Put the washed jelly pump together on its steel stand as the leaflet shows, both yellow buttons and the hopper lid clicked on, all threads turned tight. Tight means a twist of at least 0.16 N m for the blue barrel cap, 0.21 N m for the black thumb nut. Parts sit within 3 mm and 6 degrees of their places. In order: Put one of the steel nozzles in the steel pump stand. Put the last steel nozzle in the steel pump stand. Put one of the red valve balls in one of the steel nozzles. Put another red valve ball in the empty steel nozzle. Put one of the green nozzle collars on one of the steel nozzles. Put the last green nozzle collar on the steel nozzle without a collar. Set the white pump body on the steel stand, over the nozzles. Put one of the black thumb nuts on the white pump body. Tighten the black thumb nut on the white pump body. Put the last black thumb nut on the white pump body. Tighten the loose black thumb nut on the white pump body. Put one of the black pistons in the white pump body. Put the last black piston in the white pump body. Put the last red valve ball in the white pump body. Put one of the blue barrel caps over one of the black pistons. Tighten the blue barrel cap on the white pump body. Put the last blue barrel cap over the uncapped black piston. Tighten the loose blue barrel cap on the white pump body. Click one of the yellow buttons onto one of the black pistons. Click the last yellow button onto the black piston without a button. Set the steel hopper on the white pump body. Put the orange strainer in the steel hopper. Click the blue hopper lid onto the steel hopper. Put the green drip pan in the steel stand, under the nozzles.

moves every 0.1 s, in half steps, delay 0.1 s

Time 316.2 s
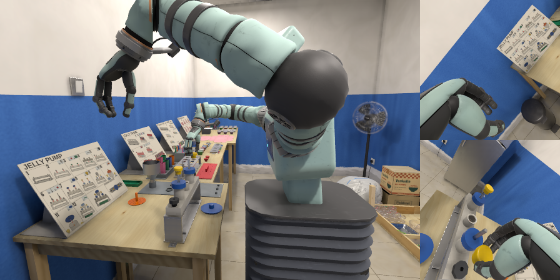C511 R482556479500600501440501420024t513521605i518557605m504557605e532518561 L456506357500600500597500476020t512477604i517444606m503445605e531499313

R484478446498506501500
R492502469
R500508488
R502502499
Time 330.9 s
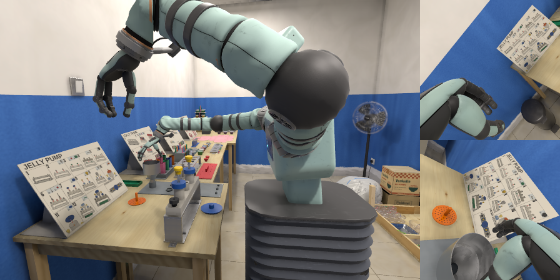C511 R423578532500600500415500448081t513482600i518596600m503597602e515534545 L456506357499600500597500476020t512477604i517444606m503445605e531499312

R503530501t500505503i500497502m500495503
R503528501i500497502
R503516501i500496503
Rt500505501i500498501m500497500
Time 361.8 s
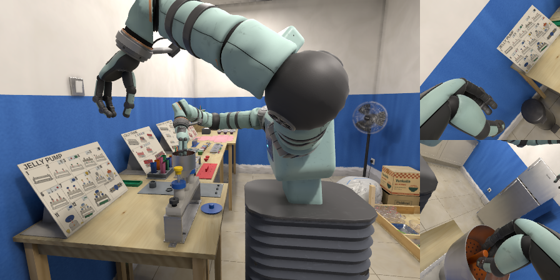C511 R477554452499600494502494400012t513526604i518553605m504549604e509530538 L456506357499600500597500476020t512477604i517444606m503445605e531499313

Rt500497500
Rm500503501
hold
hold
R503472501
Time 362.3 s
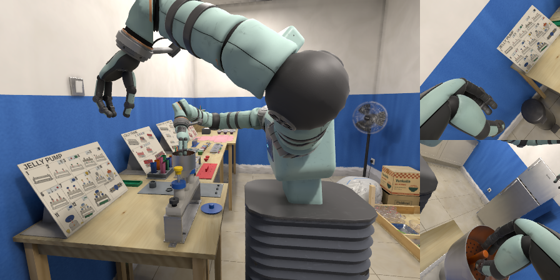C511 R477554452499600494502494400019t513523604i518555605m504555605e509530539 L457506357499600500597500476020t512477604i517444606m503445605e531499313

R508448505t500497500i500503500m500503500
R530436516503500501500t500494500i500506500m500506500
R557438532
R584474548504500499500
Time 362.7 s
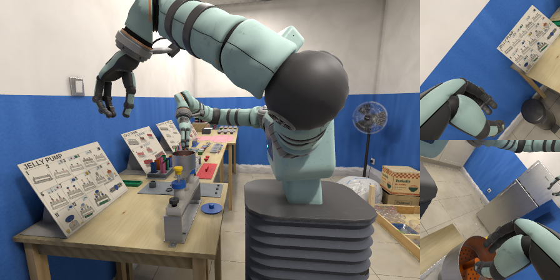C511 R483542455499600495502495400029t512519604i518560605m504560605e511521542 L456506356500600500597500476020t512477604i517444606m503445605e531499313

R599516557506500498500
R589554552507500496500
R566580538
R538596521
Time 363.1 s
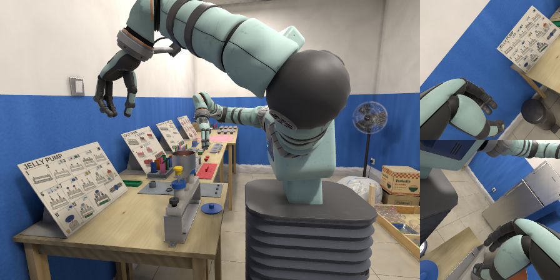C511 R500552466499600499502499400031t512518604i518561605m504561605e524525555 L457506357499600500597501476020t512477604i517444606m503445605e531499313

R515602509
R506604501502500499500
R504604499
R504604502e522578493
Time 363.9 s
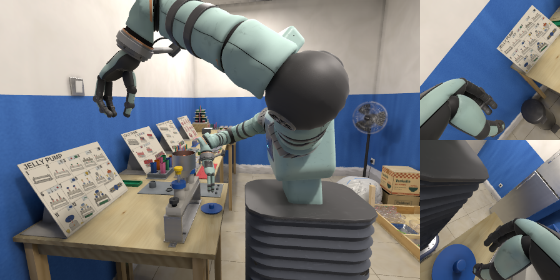C511 R502598467501600500502500400031t512518604i518561605m504561605e534556554 L457506357499600500597500476020t512477604i517444606m503445605e531499313

R503556501
R503528501
hold
R501498502
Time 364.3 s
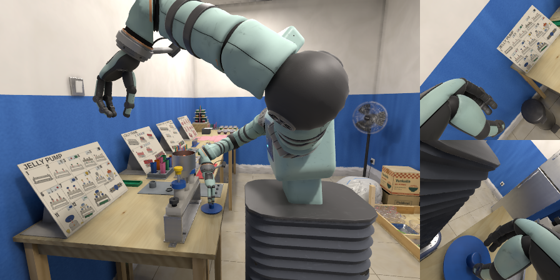C511 R502606467500600500502500400031t512518604i518561605m504561605e536560553 L457506357499600500597500476020t512477604i517444606m503445605e531499313

hold
R503500501
R501510502
R501520502500498500500t500503500i500497500m500498500
R501524502m500499500
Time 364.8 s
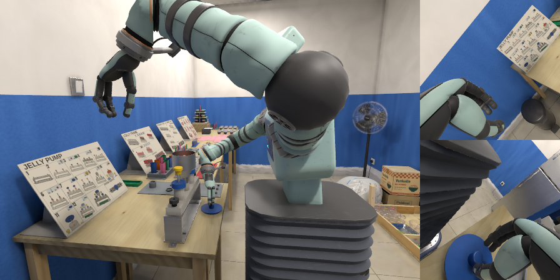C511 R502609467501600500502500400030t513518604i518561605m504560605e536562552 L457506357499600500597500476020t512477604i517444606m503445605e531499313

R501520502t501511498i500493498m500497499
R501510502t500501500i500499500m499500500
Rt501508498i500494499m500497499
Rt501514496i499491498m500495499
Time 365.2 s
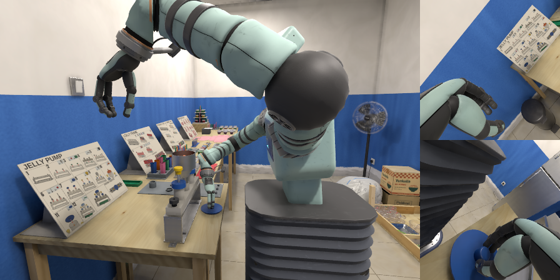C511 R502612467500600500503500400021t513524604i518556605m503559605e537563552 L457506357499600500597500476020t512477604i517444606m503445605e531499313

Rt502518494i499488496m500493498
R503498501t502517494i499487496m500494499
Rt502518494i500485495m500495499
Ri500484495
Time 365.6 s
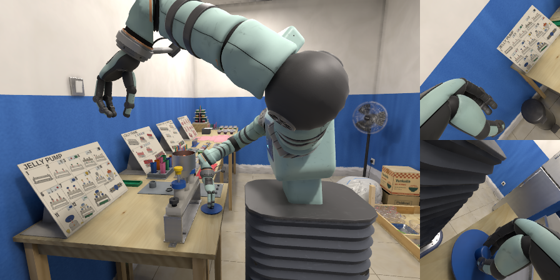C511 R502612467500600500503500400014t513527603i517555605m504553604e537563552 L457506357499600500597500476020t512477604i517444606m503445605e531499313

Rt503519493i500483495m500496499
Rt503520493m500495499
hold
R503494501
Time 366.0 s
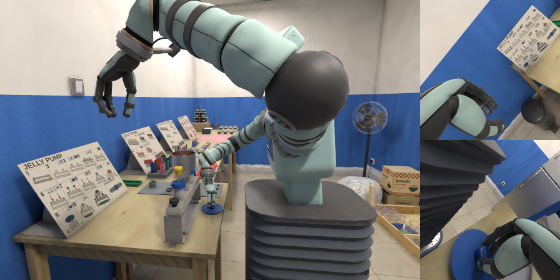C511 R502612467500600500503500400013t512528604i519554605m503551604e537563552 L457506357499600500597500476020t512477604i517444606m503445605e531499313

R503476501
R501454502t504520492i497482493
R501430502
R503410501e479454511
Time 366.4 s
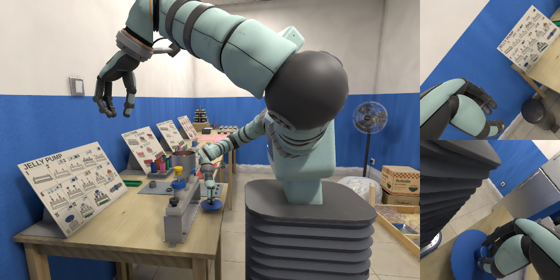C511 R502603467500600500503500400013t513528604i518555605m503551604e535558553 L457506357499600500597500476020t512477604i517444606m503445605e531499313

R503392501
R501378502500500500500
R501372502
R503372501
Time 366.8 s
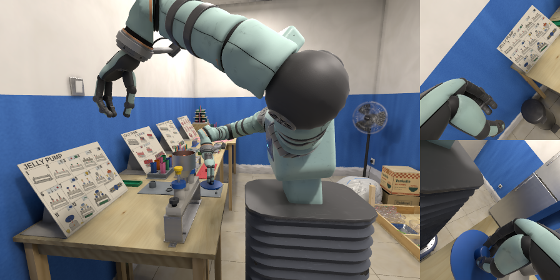C511 R502578467499600500502500400013t513528604i517555605m503551604e529542556 L457506357499600500597500476020t512477604i517444606m503445605e531499313

R503372501
R500370500
R500370500
R499376498499504498500
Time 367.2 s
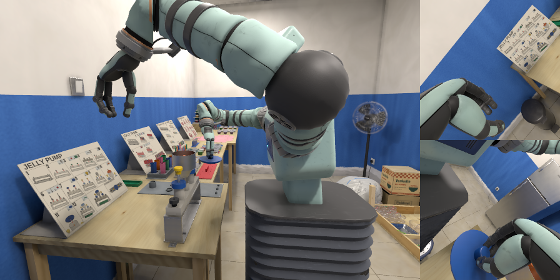C511 R502550467499600500503500400013t514528604i517555605m503551604e525523556 L457506357499600500597500476020t512477604i517444606m503445605e531499313

R483394489499518498500
R464420481500536500500
R450456471500548500500t501520492
R442486466498556501500
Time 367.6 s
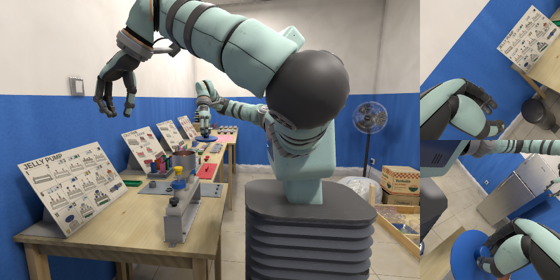C511 R495533463500600501479501402013t513528604i517555605m503551604e521509551 L457506357499600500597500476020t512477604i517444606m503445605e531499313

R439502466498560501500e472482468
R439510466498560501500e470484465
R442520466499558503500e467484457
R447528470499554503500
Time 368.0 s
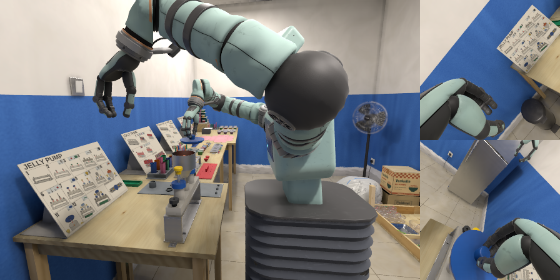C511 R481536455501600501439501421013t513528604i517555605m503551604e515505543 L456506357499600500597500476020t512477604i517444606m503445605e531499313

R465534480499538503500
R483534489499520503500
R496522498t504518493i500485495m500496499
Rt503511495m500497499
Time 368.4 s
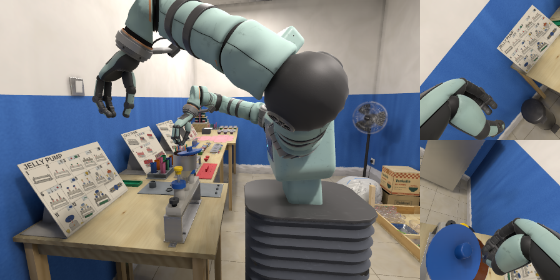C511 R476542451501600500425501434000t512539600i516545603m503547603e511505539 L456506356499600500597500476020t512477604i517444606m503445605e531499313

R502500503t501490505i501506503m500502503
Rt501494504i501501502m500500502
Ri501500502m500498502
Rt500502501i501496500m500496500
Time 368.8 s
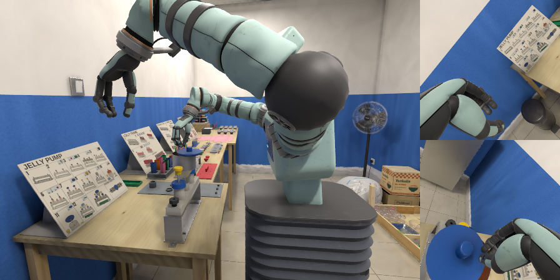C511 R476543452500600500425500433001t513533604i518547606m503547605e511506539 L457506357499600500597500476020t512477604i517444606m503445605e531499313

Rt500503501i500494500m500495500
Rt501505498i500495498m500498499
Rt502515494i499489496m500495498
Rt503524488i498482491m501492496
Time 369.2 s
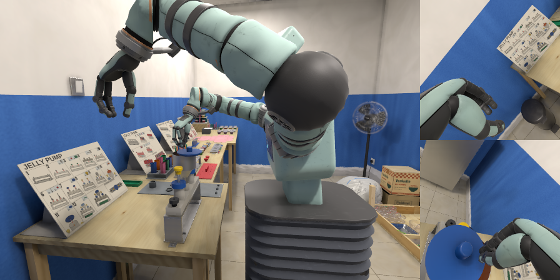C511 R476543452500600500425500433000t512536604i518542605m503543604e511506539 L457506357499600500597500476020t512477604i517444606m503445605e531499313

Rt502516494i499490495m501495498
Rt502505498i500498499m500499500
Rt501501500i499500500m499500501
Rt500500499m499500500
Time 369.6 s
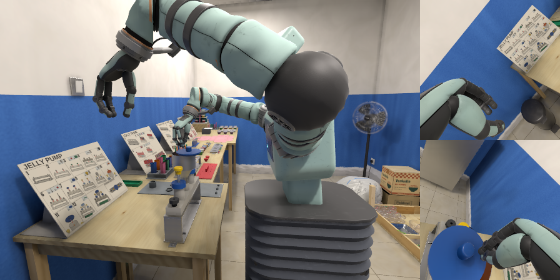C511 R476543452500600500425500433000t512538604i519543606m503542605e511506539 L457506357499600500597500476020t512477604i517444606m503445605e531499313

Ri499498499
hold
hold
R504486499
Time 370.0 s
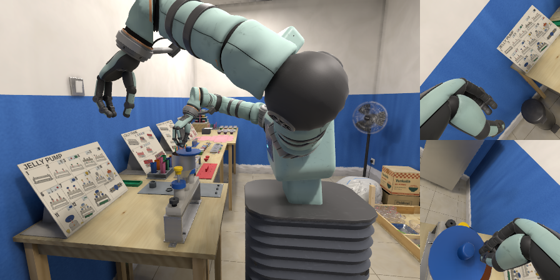C511 R476543452500600500425500433000t512536603i518543605m503542605e511506539 L457506357499600500597500476020t512477604i517444606m503445605e531499313

R507478500t500497501i500503501m500504501
R512482497t500486501i501513501m500511500
R517492493t500480501i501518501m500518501
R519496492i500516499m501516500
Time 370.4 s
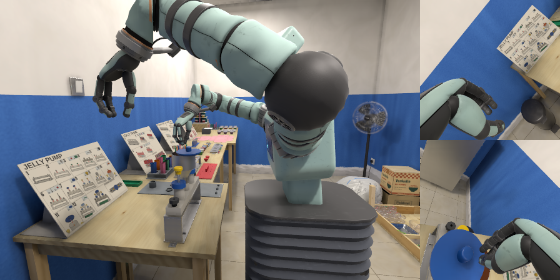C511 R478540450500600500425500433015t512526604i519553606m503552605e511503538 L457506357499600500597500476020t512477604i517444606m503445605e531499313

R519496492t501490500
R519496492i499504499
R517498493498500501500t501499500i499501500m500501500
R512498497
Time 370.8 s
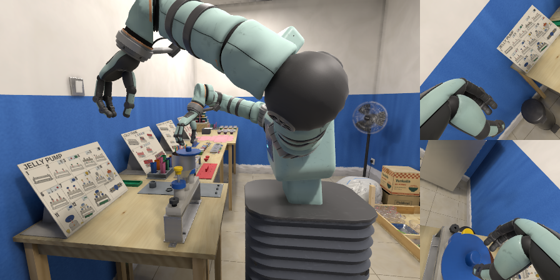C511 R481540448500600500425500434034t512516604i518563605m504562605e511502538 L457506356499600500597500476020t512477604i517444606m503445605e531499313

hold
hold
hold
R503508501
R503518501502500499500t500503500i500496500m500497500
